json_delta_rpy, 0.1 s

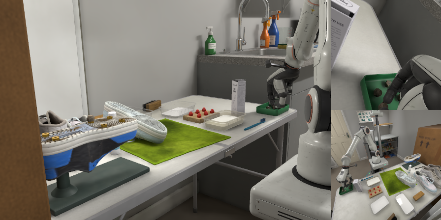R 410 -454 730, 0 0 -100, 74 -67 0, 2, tips 25 49 155, 26 81 157, 9 64 89, -14 61 80, -32 59 73. Base. Camera -164 844 1072, 66 -71 -24, -73 -68 -3

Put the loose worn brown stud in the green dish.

{"arm": {"grip": 0.00, "thumb": {"thumb_x": -0.2, "thumb_y": -2.7, "thumb_z": 0.7}, "index": {"index_x": -1.0, "index_y": 3.7, "index_z": 1.8}}}
